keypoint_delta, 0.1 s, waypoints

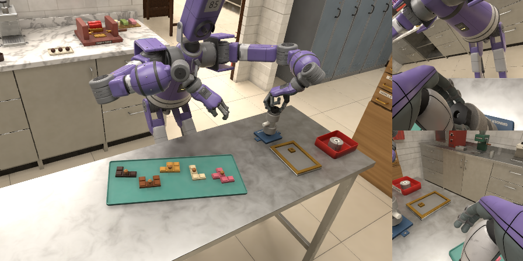R 127 631 1015, 31 88 36, 76 0 -65, 70, tips 15 4 124, 24 89 126, 7 89 125, -10 40 66. L 397 680 1148, -1 100 -1, 96 0 -29, 29, tips 15 -25 124, 24 -68 125, 6 -69 125, -10 -43 56. Base. Camera 833, 4 58 81, 100 -8 0

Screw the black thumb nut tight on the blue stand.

R499500500498500503505500497t500500500i500500500m500500500r500500499 L499500499481499492523499510t501480495i499510498m500510497r500500500 B500500500
